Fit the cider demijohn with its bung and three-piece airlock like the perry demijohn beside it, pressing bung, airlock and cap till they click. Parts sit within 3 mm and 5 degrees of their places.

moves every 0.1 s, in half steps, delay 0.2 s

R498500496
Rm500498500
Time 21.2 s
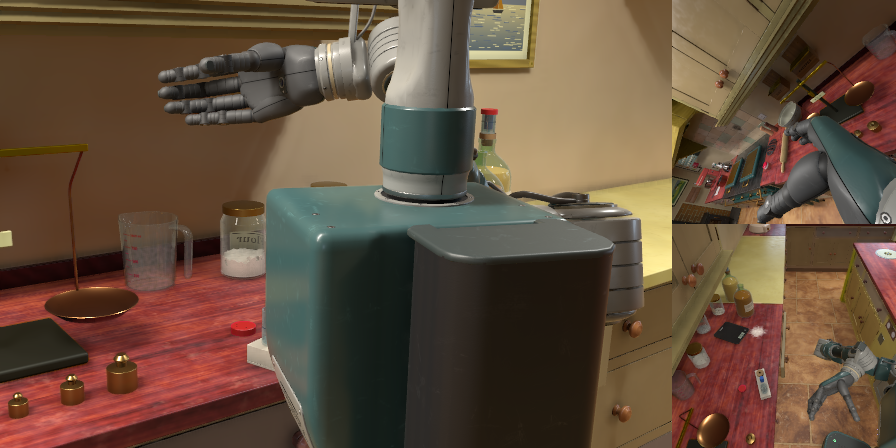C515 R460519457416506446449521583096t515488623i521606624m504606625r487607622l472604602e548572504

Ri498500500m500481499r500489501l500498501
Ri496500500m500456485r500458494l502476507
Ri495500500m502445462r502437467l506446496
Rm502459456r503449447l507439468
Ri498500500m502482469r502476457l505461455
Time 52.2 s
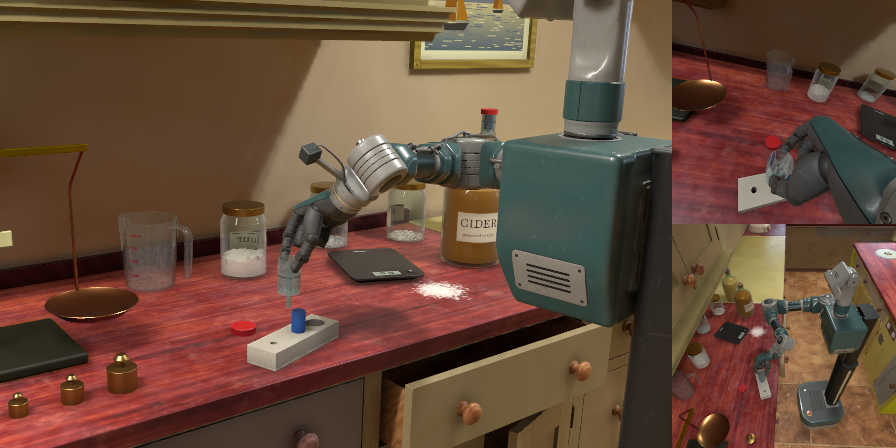C515 R484597560461591483460500591019t515523624i516571625m506545563r490543556l478542551e560564608

R563464574501512498500e583480544
R563464574500514500500e587484539
R565466576500516500500e589484530
R564468577501516498500
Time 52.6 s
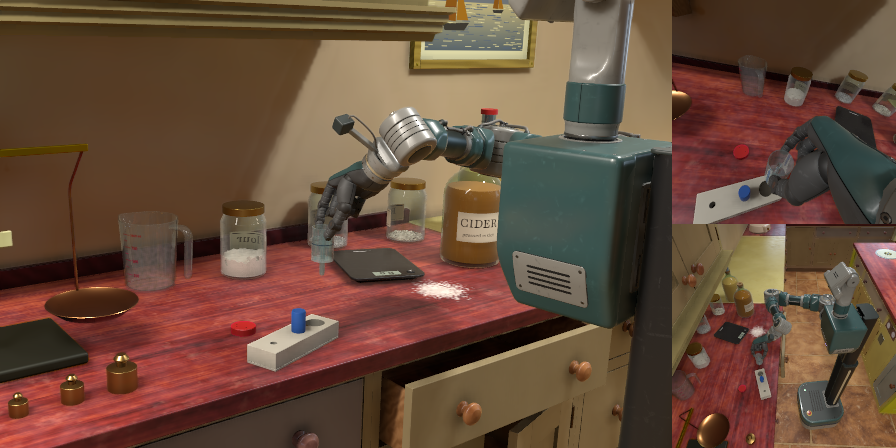C515 R499588579460591486468500595019t516523624i515571625m506545563r490543556l478542551e581559620

R564468577501516498500
R565472576501514498500
R565468576500514500500e598486512
R565468576500514500500
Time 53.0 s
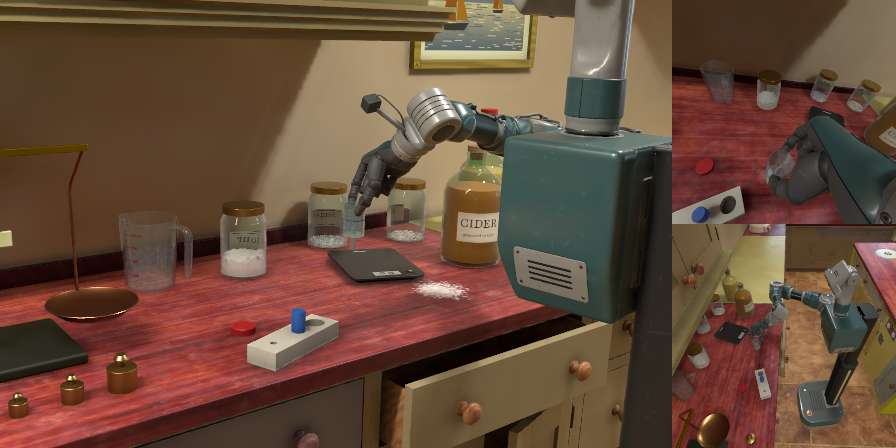C515 R511582594459591490477500597019t516523624i515571625m506545563r490543556l478542551e595557624

R565468576501516498500
R565470576501516498500
R564470577501516498500
R564470577500516500500e587490485
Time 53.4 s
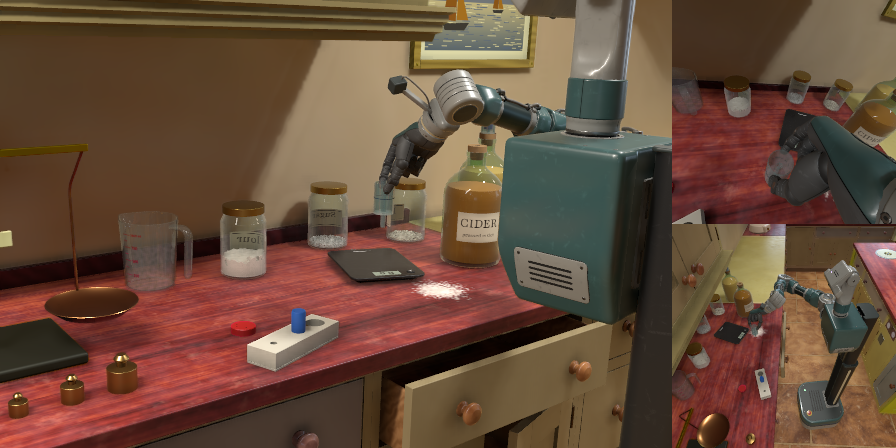C515 R525576610458591495488500599019t516523624i515571625m506545563r490543556l478542551e615555626

R565470576500514500500
R565470576500514500500
R565470576501516498500
R565470576501516498500
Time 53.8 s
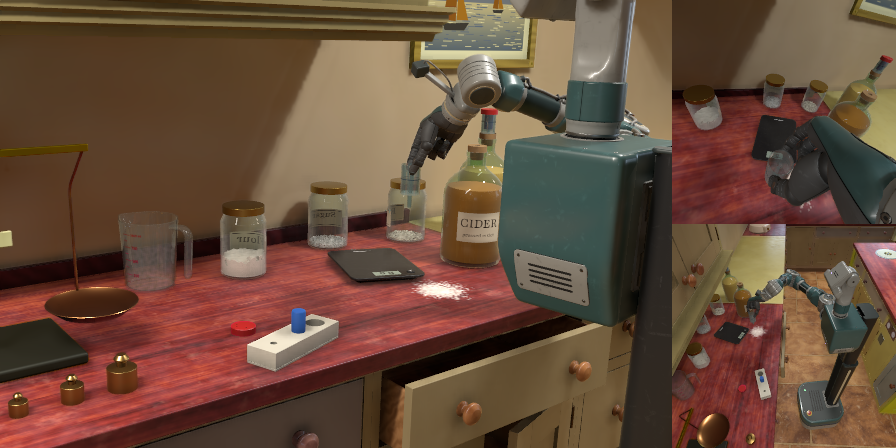C515 R539569627458591499499501600019t516524624i515571625m506545563r490543556l478542551e632553623

R565470576503516500500
R565470576502516501500
R563470574500516500500
R563470574500514500500e535496482
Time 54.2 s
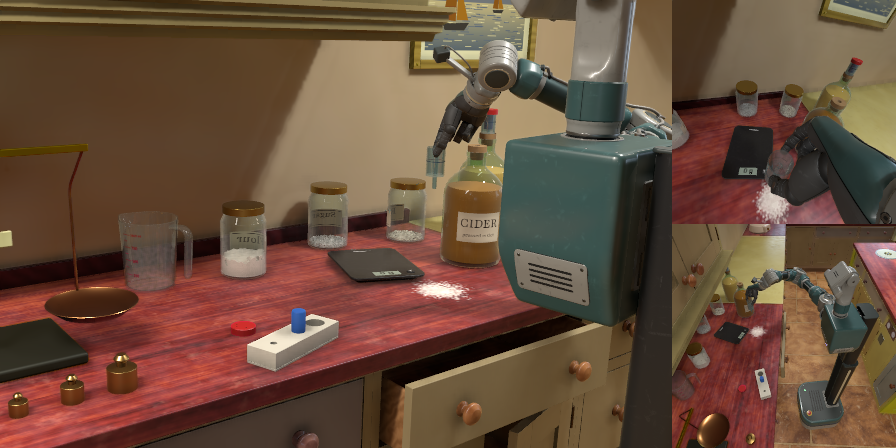C515 R555563647458591505512500599019t516524624i515571625m506545563r490543556l478542551e646553618

R563470574501514498500e532490482
R565470576501516498500e523494488
R565470576500516500500
R563472574500516500500
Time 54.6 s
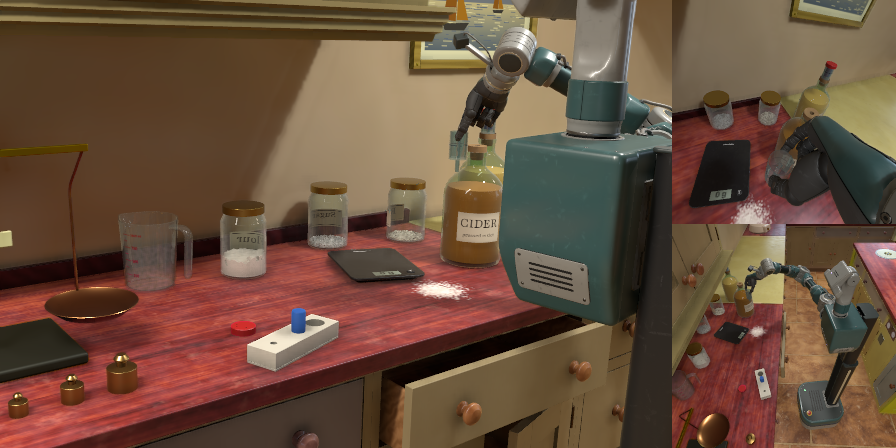C515 R569556664459591509522500598019t516524624i515571625m506545563r490543556l478542551e652552615

R563470574502516501500
R562470573502514501500
R560470572501512498500
R554474564501508498500
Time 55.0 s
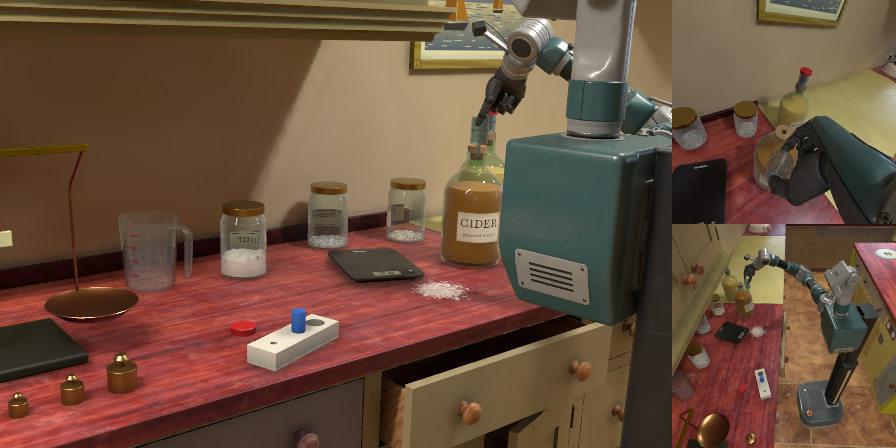C515 R581551679460591513532500595019t516524624i515571625m506545563r490543556l478542551e653552615

R544478551
R530484532
R514492511
hold
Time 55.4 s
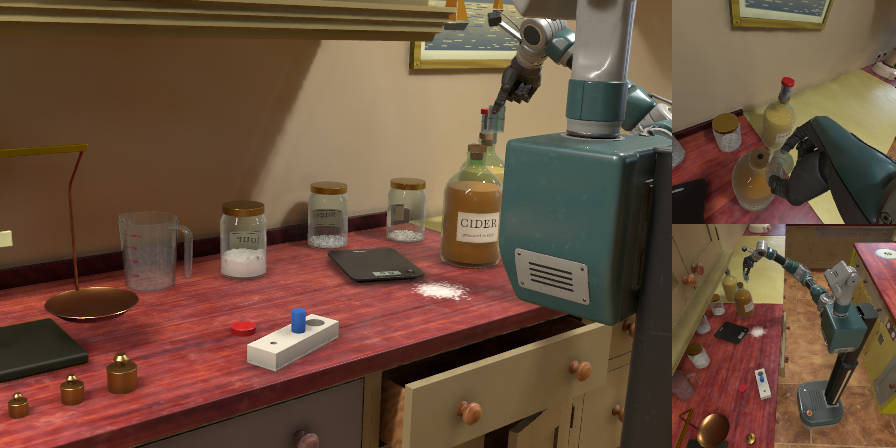C515 R592546692461591515536500593019t516524624i515571625m506545563r490543556l478542551e651551616

hold
hold
hold
hold
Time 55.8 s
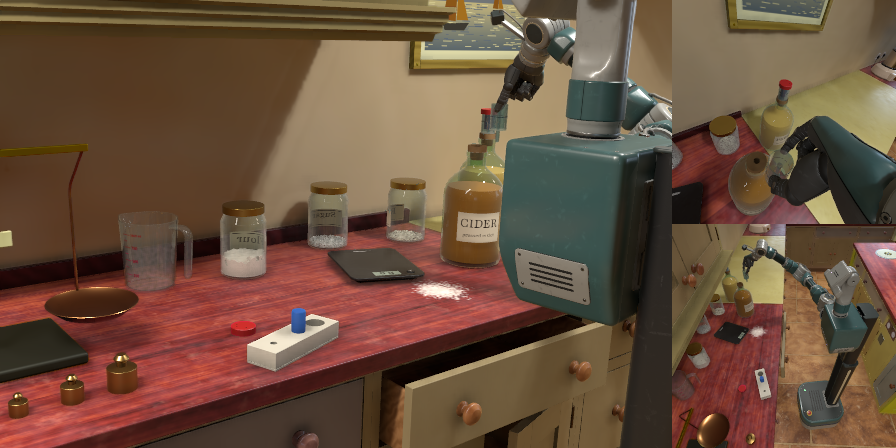C515 R593546693461591515536500593019t516524624i515571625m506545563r490543556l478542551e651550616

hold
R499498494
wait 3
R481500518499500502500
R463502539
R454504548e448486523
R463506539t500513497
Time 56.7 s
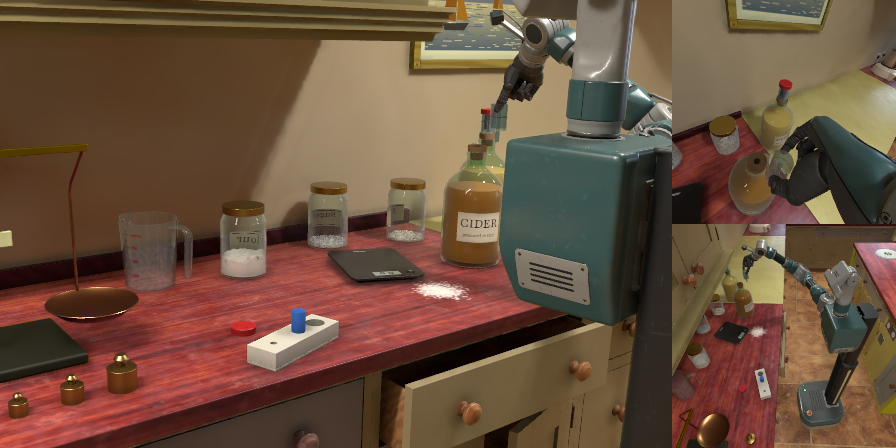C515 R592546694461591515536500593019t516524624i515571625m506545563r490543556l478542551e649550616

R481508521
R493512505
R498512499
R500510497
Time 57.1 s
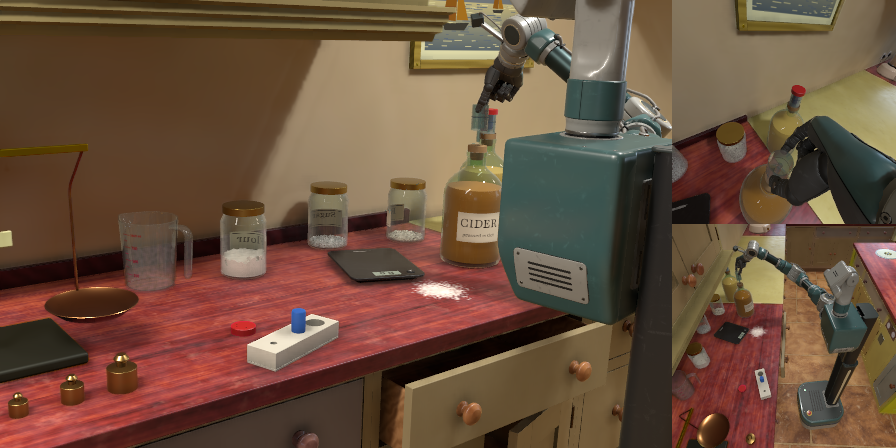C515 R584548703461591514536501593019t515524624i515571625m506545563r490543556l478542551e641548620

R500510497
R498510496
R499514494
R501516496
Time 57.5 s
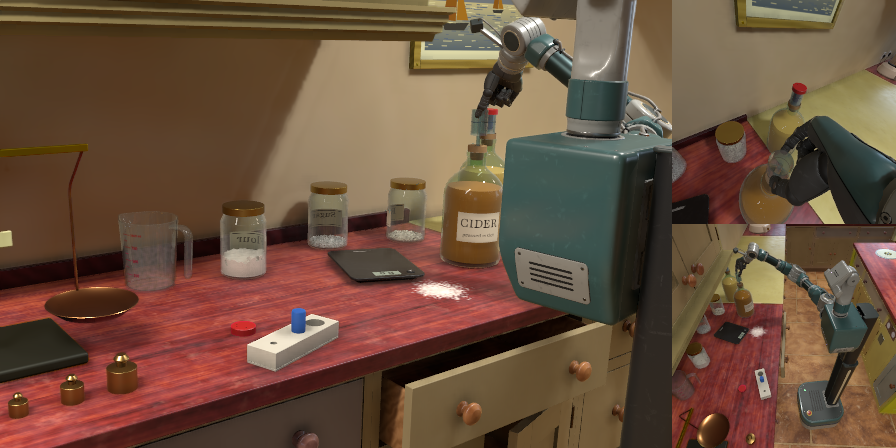C515 R584551704461591515536500593019t514524624i515571625m506545563r490543556l478542551e641549620

hold
R501502496
hold
hold
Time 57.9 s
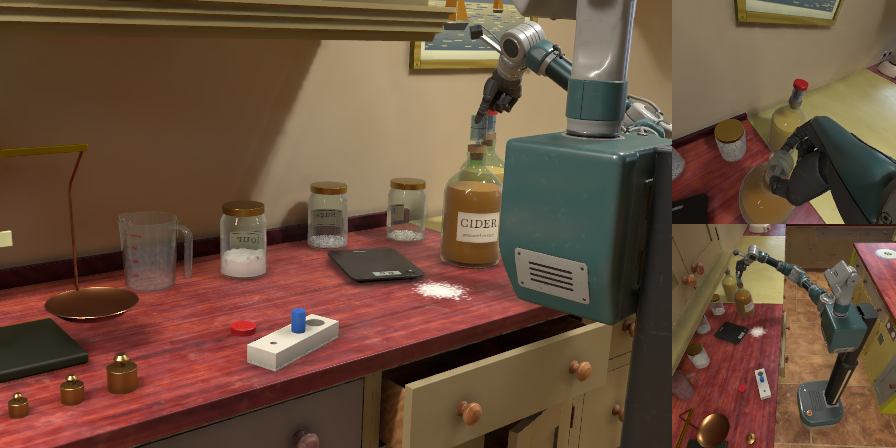C515 R584554704461591515536500593019t514524624i515571625m506545563r490543556l478542551e643551619

R500510497t502510498i501490498
R500520497t500503500i500497500
Rt500499500i500501500
R499498494t500499500i500501500
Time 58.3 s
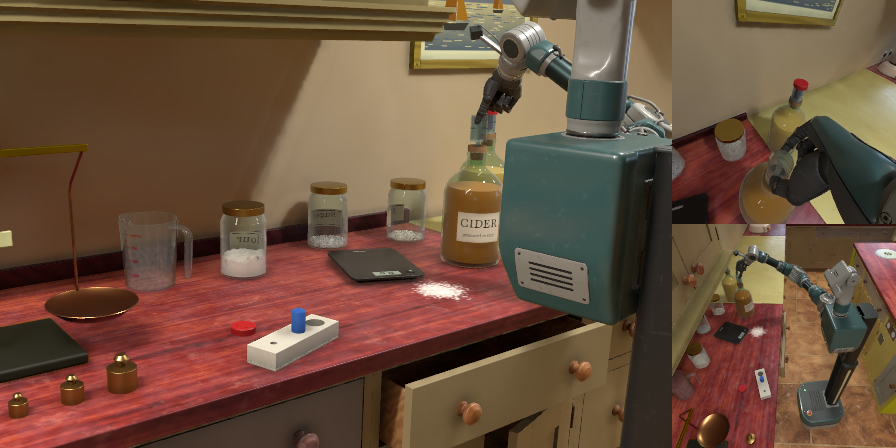C515 R584554703461591515536500593019t514524624i515571625m506545563r490543556l478542551e643551619

R499480494t500498500i500502500
R498462496t500498500i500502500
R496462489t500496500i500503500
R495476478t500496500m500499503r500499502l500499501
